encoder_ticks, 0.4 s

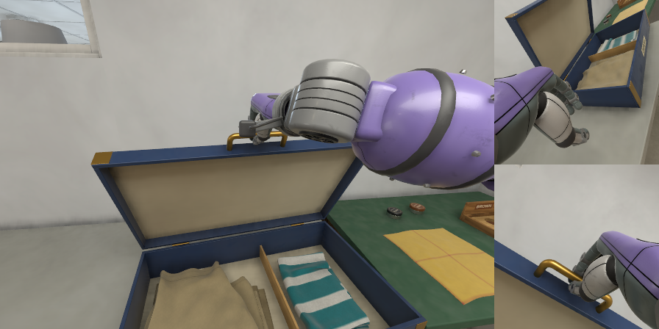R joints 133 51 -78 121 37 -78 72, 592 -143 469, 65 1 -76, 76 0 65, 0, tips 15 42 123, 20 52 124, 5 51 123, -13 52 122. L joints 119 107 -90 120 127 -52 -50, 379 341 242, 15 -19 -97, -62 74 -24, 32, tips 14 -23 124, 21 -70 125, 4 -70 125, -13 -71 121. Torso joints 402. Base. Head -14 20. Camera 188 -23 563, 91 -23 -34, -24 -97 0
3567,2626,1157,3426,2468,1165,2867,0,15,42,123,20,52,124,5,51,123,-13,52,122,3403,3267,1024,3411,3489,1452,1481,32,14,-23,124,21,-70,125,4,-70,125,-13,-71,121,402,0,0,2048,1889,2275

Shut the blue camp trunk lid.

3554,2595,1157,3351,2457,1203,2839,0,18,61,115,21,45,121,5,51,123,-12,51,121,3404,3269,1023,3412,3490,1452,1479,32,15,-24,124,21,-69,125,4,-70,125,-12,-71,121,402,-27,0,2048,1889,2276
